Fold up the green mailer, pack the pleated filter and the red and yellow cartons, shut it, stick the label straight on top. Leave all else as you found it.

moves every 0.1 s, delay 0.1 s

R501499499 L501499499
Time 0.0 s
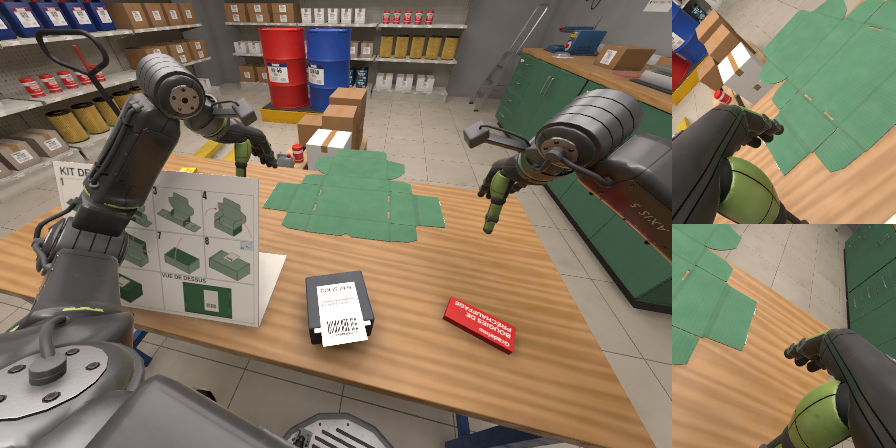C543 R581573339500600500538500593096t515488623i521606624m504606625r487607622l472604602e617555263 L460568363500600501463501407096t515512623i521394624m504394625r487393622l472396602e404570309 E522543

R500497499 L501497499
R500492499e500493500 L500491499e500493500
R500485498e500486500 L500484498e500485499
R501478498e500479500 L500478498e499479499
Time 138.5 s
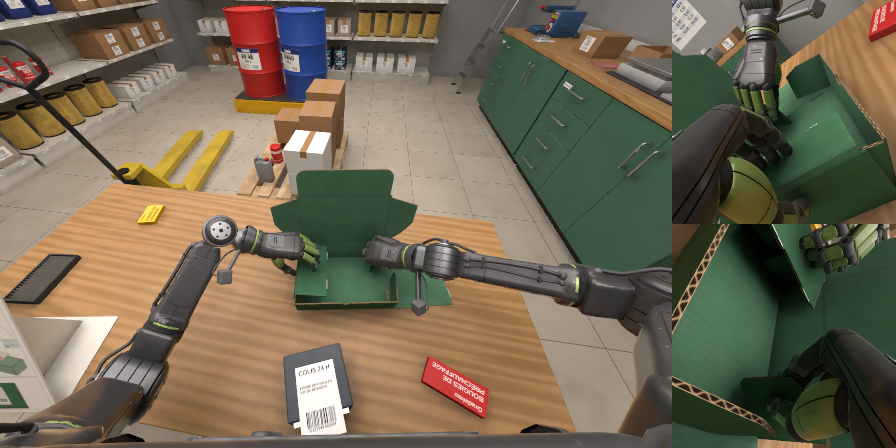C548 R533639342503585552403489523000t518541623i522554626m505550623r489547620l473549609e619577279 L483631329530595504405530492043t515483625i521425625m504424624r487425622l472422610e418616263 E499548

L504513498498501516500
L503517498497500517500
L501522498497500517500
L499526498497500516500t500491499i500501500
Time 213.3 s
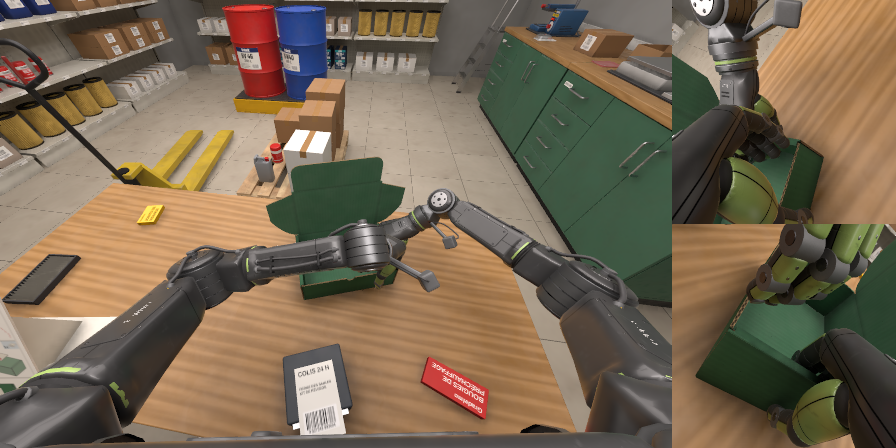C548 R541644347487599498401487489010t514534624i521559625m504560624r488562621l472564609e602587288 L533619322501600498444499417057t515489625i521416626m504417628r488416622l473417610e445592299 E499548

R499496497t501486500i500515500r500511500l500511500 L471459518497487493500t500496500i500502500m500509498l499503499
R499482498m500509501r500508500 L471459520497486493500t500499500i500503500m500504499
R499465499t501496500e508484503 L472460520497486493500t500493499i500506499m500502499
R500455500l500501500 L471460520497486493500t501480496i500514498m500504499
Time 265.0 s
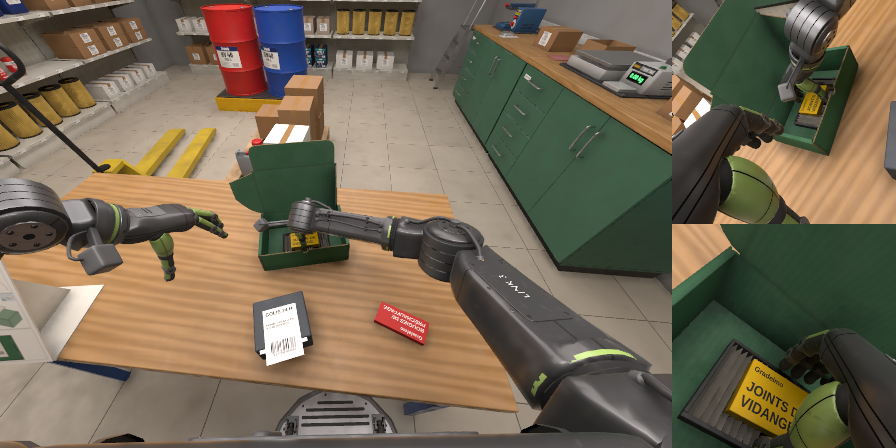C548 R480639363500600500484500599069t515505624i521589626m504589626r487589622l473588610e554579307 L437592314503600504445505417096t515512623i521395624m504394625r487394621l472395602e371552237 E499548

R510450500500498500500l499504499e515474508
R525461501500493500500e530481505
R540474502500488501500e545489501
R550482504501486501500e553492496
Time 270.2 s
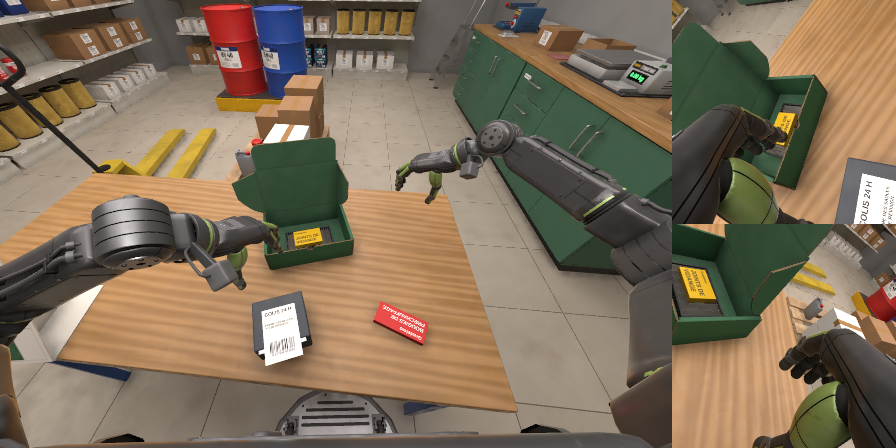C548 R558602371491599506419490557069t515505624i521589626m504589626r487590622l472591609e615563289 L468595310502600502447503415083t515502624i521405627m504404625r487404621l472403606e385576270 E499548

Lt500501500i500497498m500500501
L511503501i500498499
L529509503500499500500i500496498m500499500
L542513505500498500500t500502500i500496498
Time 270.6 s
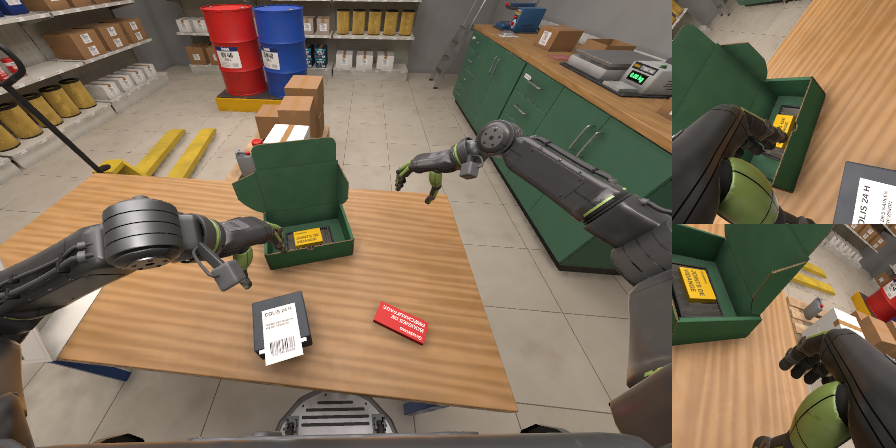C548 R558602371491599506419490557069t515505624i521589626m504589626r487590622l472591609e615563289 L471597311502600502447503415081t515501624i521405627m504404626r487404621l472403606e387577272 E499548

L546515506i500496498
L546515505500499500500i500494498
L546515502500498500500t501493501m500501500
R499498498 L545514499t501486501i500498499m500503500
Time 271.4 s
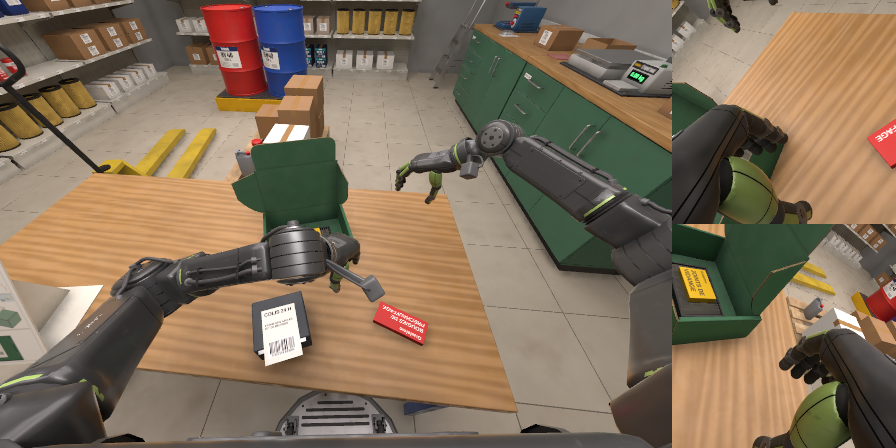C548 R558602370491599506419490557069t515505624i521589626m504589626r487590622l472591609e615563288 L511611312501600501451501413062t516485626i520406628m504409625r487404621l472403606e426593294 E499548

L543514484500499500500l501501501
L541513482i500500499l500499500
L541513480500499500500l500498499e542505498
L542514480500498500500i500502500e541498501
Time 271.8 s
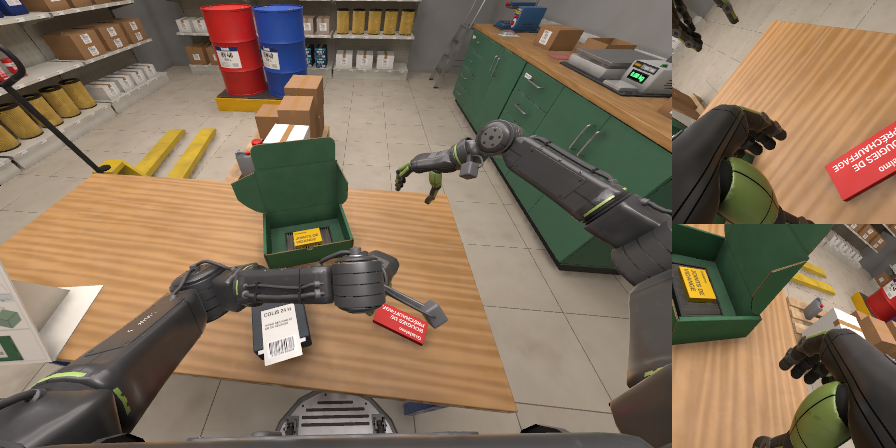C548 R558602370491599506419490557069t515505624i521589626m504589626r487590622l472591609e614563288 L528617306500600500452500412082t515501625i521403626m504405625r487404621l473404607e445597295 E499548

L541514481e539486506
L532510484e529484507
L514503492e513490504
Ll499498499
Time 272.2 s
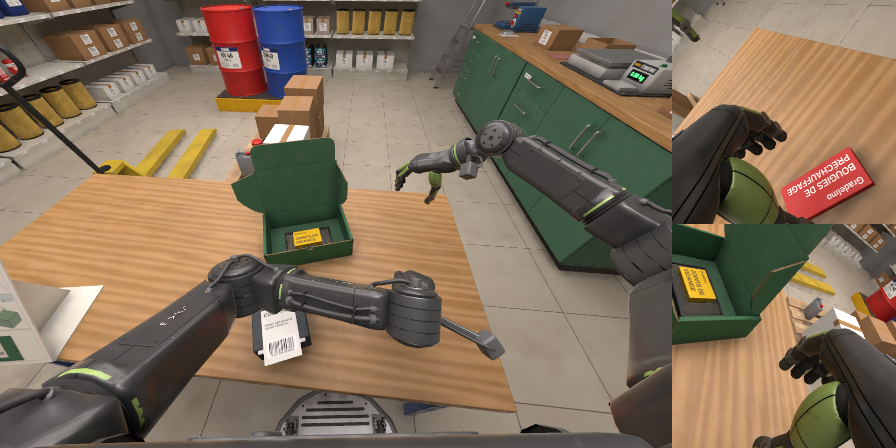C548 R557602370491599506419490557069t515505624i521589626m504589626r487590622l472591609e614563289 L544623299500600500454500411082t515502625i521404626m504405625r487404621l473405607e461594297 E499548

hold
hold
hold
hold
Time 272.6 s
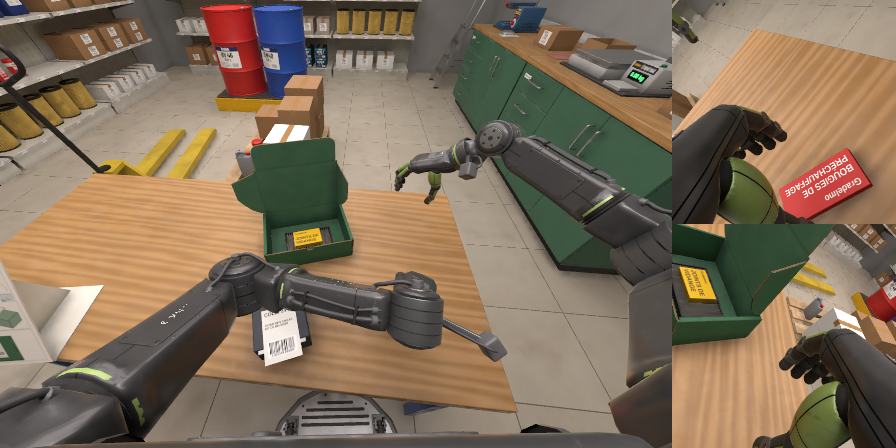C548 R557602370491599506419490557069t515505624i521589626m504589626r487590622l472591609e614563289 L545623298500600500454500411082t515502625i521404626m504405625r487404621l473406607e462593297 E499548

L499499499
hold
hold
L499522501
L500543503
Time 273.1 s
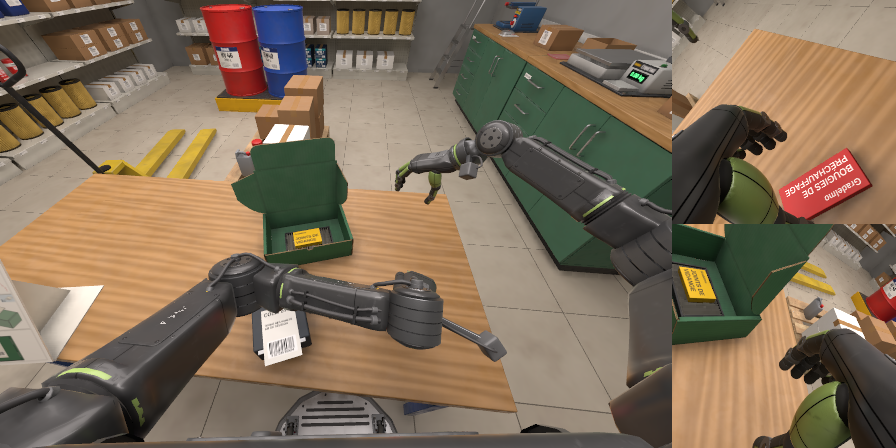C548 R557602370491599506419490557069t515505624i521589626m504589626r487590622l472591609e614563289 L545623299500600500454500411082t515502625i521404626m504405625r487404621l473406607e462593297 E499548

L500546503
L501537502
L500531500e497519485
L499526499e497517486
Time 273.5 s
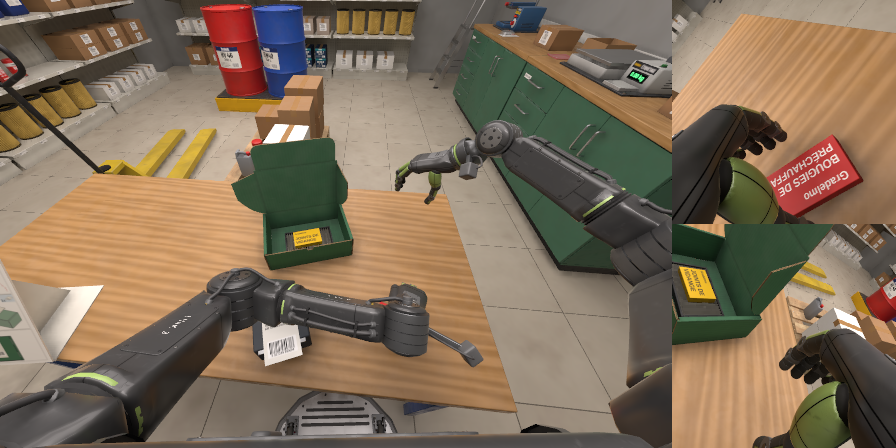C548 R557602370491599506419490557069t515505624i521589626m504589626r487590622l472591609e614563289 L546641300500600500454500411082t515502625i521404626m504405625r487404621l473406607e459600293 E499548

L499514499e498509493
L499503499
hold
Lt500495500i500505500m500506500r500507500l500506502
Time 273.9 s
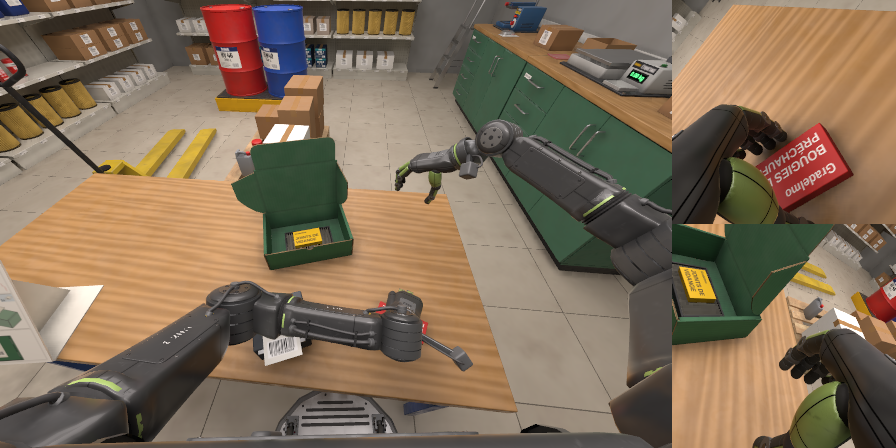C548 R557602370491599506419490557069t515505624i521589626m504589626r487590622l472591609e614563289 L546648300500600500454500411082t515502625i521404626m504405625r487404621l473406607e458605289 E499548

Lt500489500i500511500m500512500r500513500l500513502
Lt500489500i500511500m500512500r500513500l500513501
Lt500490500i500511500m500512500r500513500
Lt500490500i500511500m500512500r500510500l499501499
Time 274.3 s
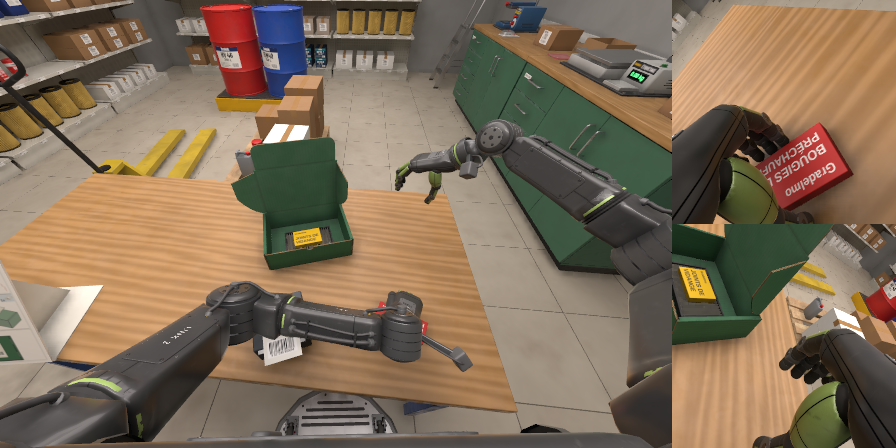C548 R557602370491599506419490557069t515505624i521589626m504589626r487590622l472591609e614562289 L546648300500600500454500411063t515493625i521414626m504414625r487415621l473419610e458604289 E499548

Lt500490500i500506500m500505500r500500501l499503500
Lt500502500i500501500m500499500r501500500
Lt500494499i500502499m500500499r500501500
Lt501488498i500506499m500503499
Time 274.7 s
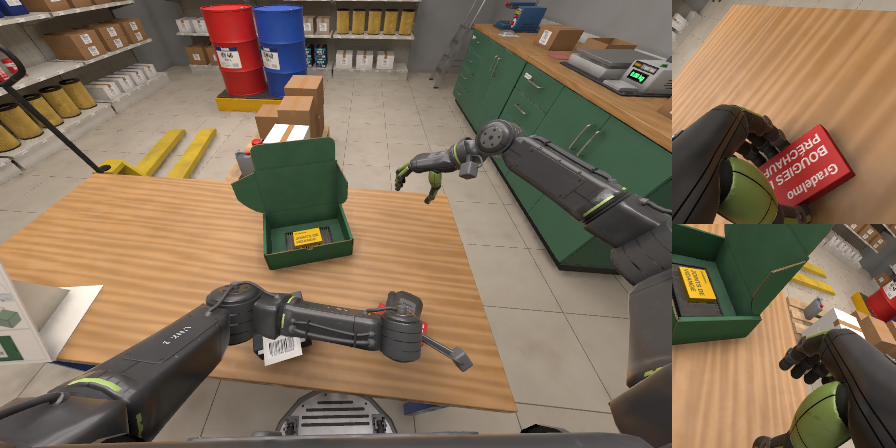C548 R557602370491599506419490557069t515505624i521589626m504589626r487590622l472591609e614562289 L546648300500600500454500411052t515488625i521421626m504421625r487420622l472423609e458604289 E499548

Lt501482498i499509499m500505499r500502500
Lt501484498r500503500
Lt500483498i500512499m500507500l500502500
Lm500507499
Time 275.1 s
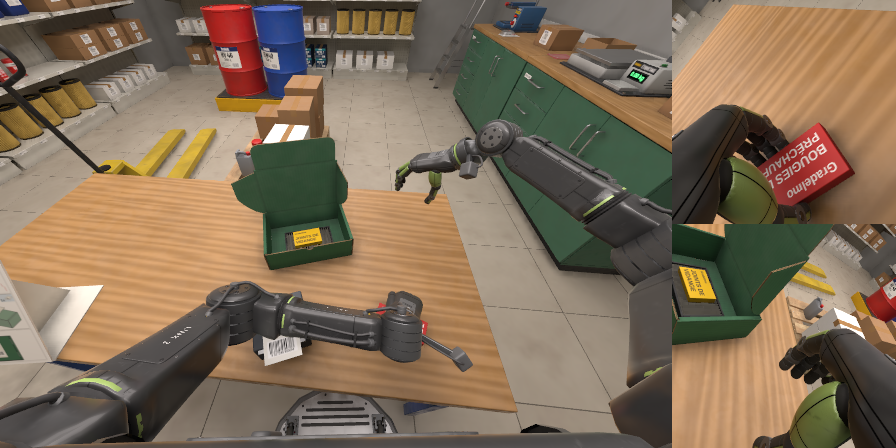C548 R557602370491599506419490557069t515505624i521589626m504589626r487590622l472591609e614563289 L546648300500600500454500411050t515486624i521421625m504421625r487422622l472424609e458605289 E499548

hold
hold
hold
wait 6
L499478499
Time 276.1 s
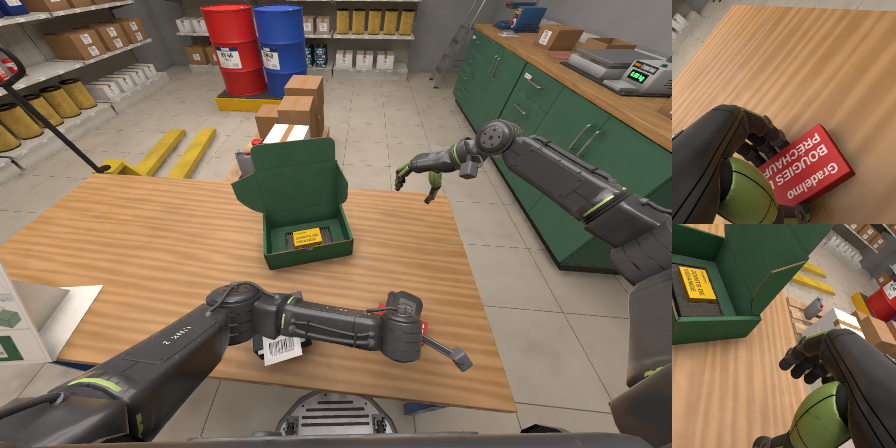C548 R557602370491599506419490557069t515505624i521589626m504589626r487590622l472591609e614562289 L546648300500600500454500411050t515487625i521422626m504422625r487422622l472426609e458604289 E499548

L499456500
L499445500e509478516
L497446501e508466524
L492450507500498500500e503455529
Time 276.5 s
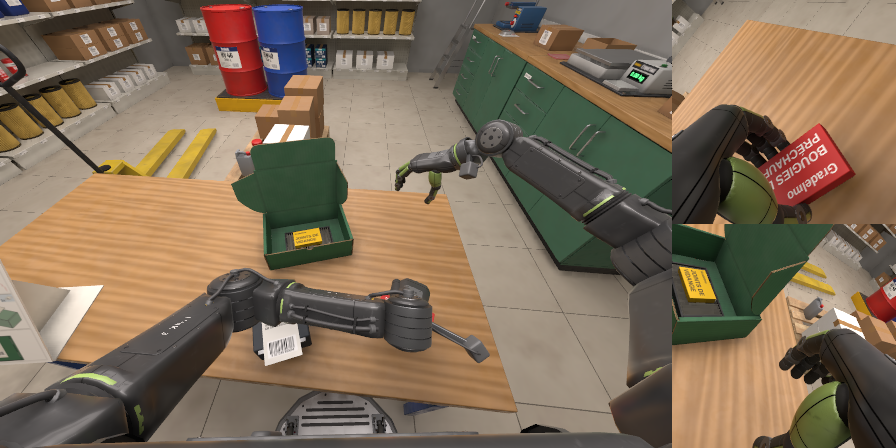C548 R557602370491599506419490557069t515505624i521589626m504589626r487590622l472591609e614563289 L546631300500600500454500411050t515487625i521422626m504422625r487423622l472426609e459600293 E499548

L485454514500495500500t499482497i499510498r501503499e495448530
L475466523500492500500e482451526
L468480530500490501500e473468516
L464491534499489501500e469488506
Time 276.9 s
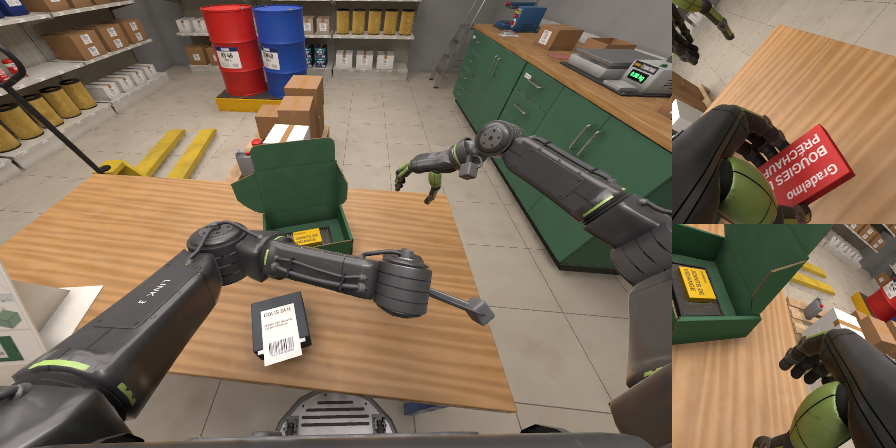C548 R557602370491599506419490557069t515505624i521589626m504589626r487590622l472591609e614562289 L538614308500600501462501408050t514487624i521422625m504422625r488423621l472426609e456580305 E499548

L463498536499488500500e467497501
L463502536500488500500e468498499
L463502536501488500500e470497498
L463502535501488500500
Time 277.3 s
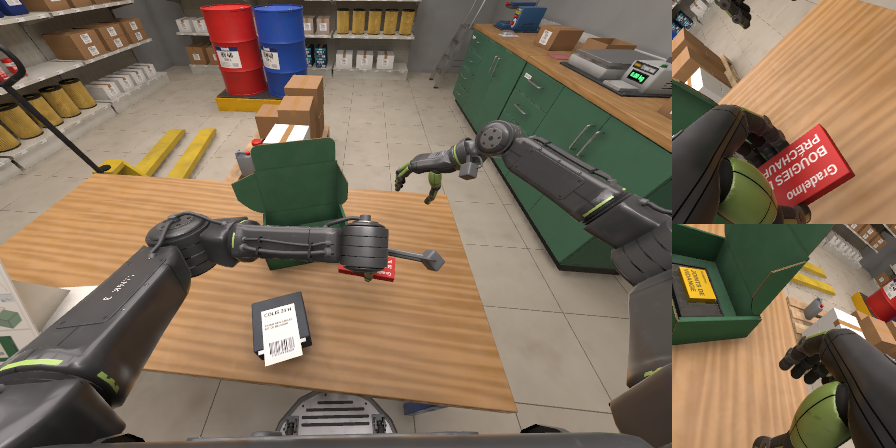C548 R557602370491599506419490557069t515505624i521589626m504589626r487590622l472591609e614563288 L522614324500600500479500402050t514487624i521422625m504422625r488423621l472426609e442577306 E499548

L463502535500488500500
L463502535500488501500
L463502535500489501500
L463502535501488500500
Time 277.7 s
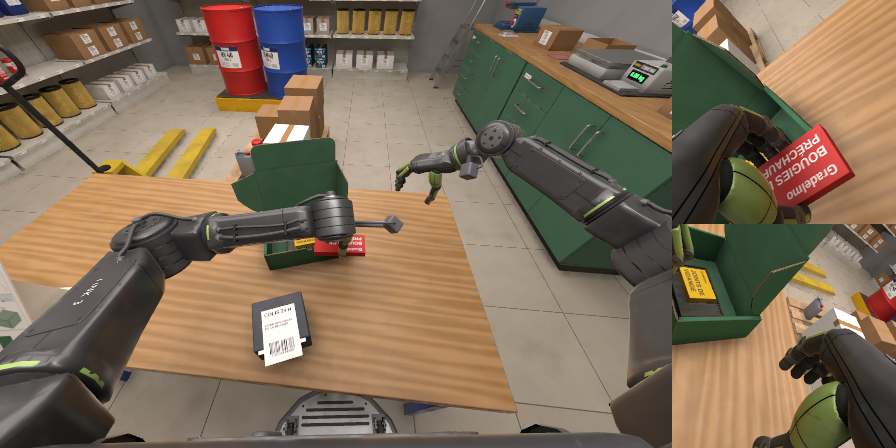C548 R558602370491599506419490557069t515505624i521589626m504589626r487590622l472591609e615563288 L509615338500600500495500400050t514487624i521422625m504422625r488423621l472426609e431576304 E499548

L463502535501488500500
L463502535500489500500
L465506534500489500500
L472519529501491500500
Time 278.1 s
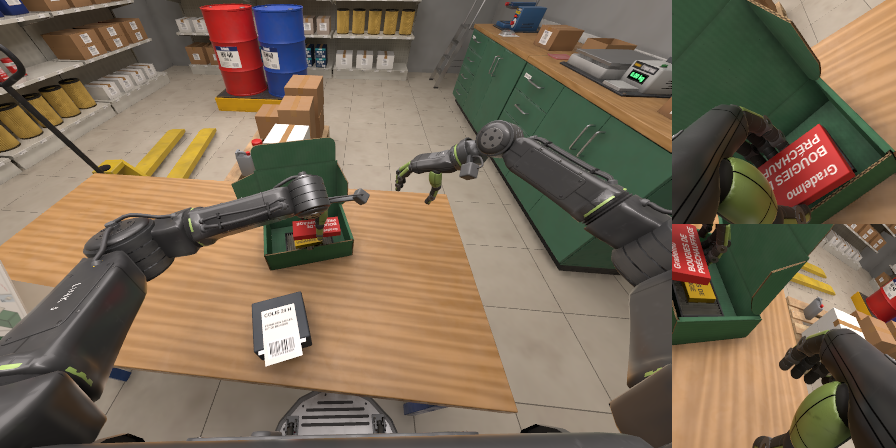C548 R558602370491599506419490557069t515505624i521589626m504589626r487590622l472591609e615563288 L493617354500600500512500401050t514487624i521422625m504422625r488423621l472426609e423575302 E499548

L480533522501494500500
L489540514
L496538507
L499530501
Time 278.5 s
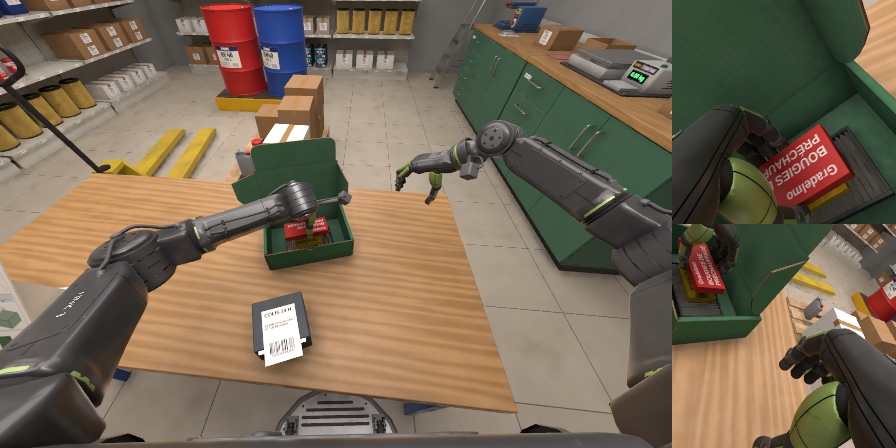C548 R558602370491599506419490557069t515505624i521589626m504589626r487590622l472591609e615563288 L484632365500600499521500402050t514487624i521422625m504422625r488423621l472426609e422580299 E499548

L500519499
L501509498
L500502498
hold
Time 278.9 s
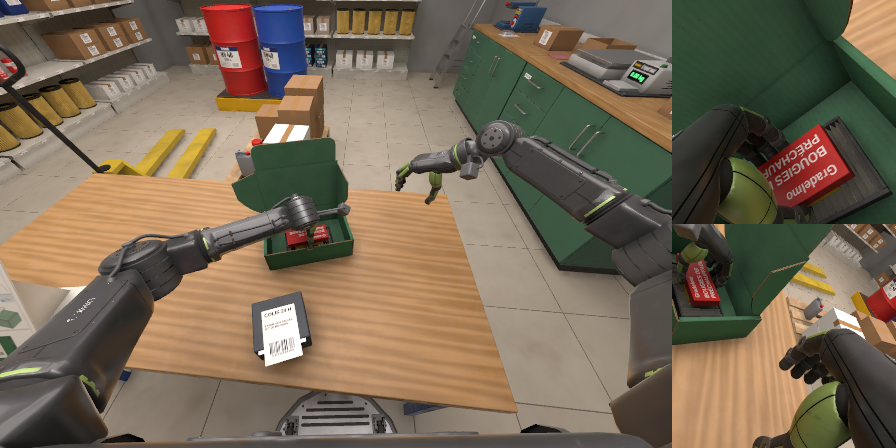C548 R558602370491599506419490557069t515505624i521589626m504589626r487590622l472591609e615563288 L483639365500600500521500402050t514487624i521422625m504422625r488423621l472426609e424585298 E499548

hold
Lt501491500i500505500m500503500r500501500
Lt500499500i500500501m500501500r500500501
Lt500502500i500498500m500498500r500498500l500498500
Lt500504500i500496500m500496500r500496500l500495500
Lt500508500i500490500m500490500r500489499l500487500
Li500491500m500491500l501488500
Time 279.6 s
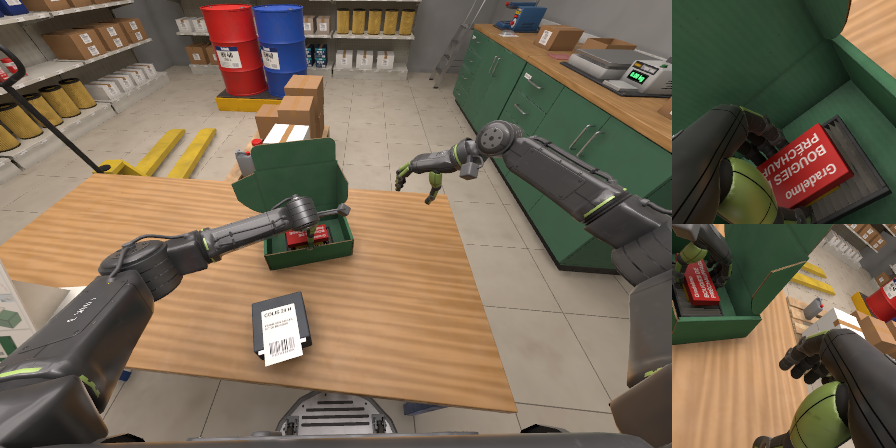C548 R558602370491599506419490557069t515505624i521589626m504589626r487590622l472591609e615563288 L483639365500600500521500402056t514491624i521419626m504419625r488420622l472422610e424585298 E499548

Lt501503500i500495500r500494500
hold
Ll500498499
Lt500499500
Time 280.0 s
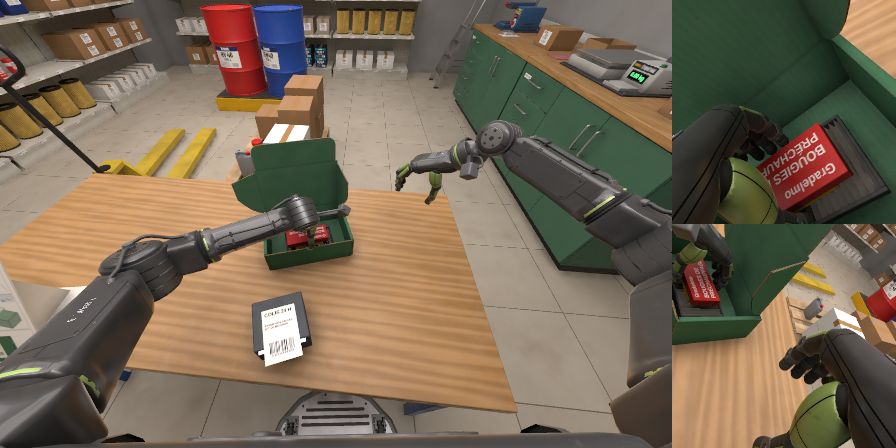C548 R558602370491599506419490557069t515505624i521589626m504589626r487590622l472591609e615563288 L483639365500600500521500402069t515496624i521412626m503412625r488411621l473411609e424585298 E499548

hold
hold
L499488499e500492504
L499468499e497484507
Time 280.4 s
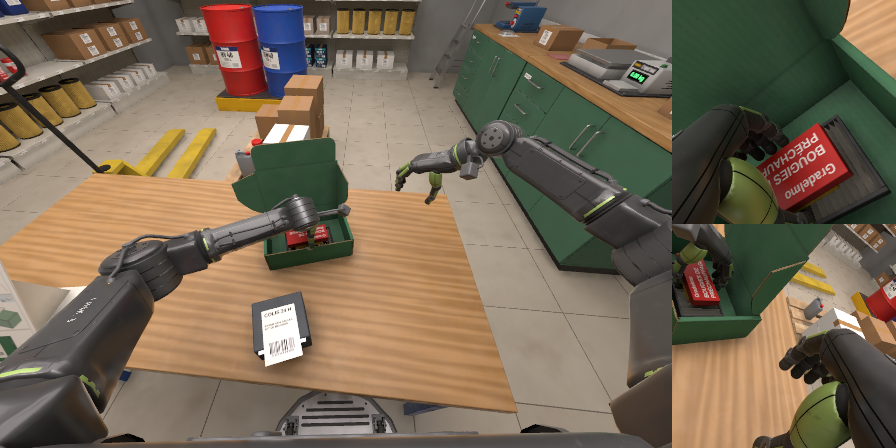C548 R558602370491599506419490557069t515505624i521589626m504589626r487590622l472591609e615563288 L483639365500600500521500402068t515495624i521412626m503411625r488412622l472410608e424585298 E499548

L496454498e493481506
L492452495500502500500e487479503
L481458490501506500500
L469470483501511500500
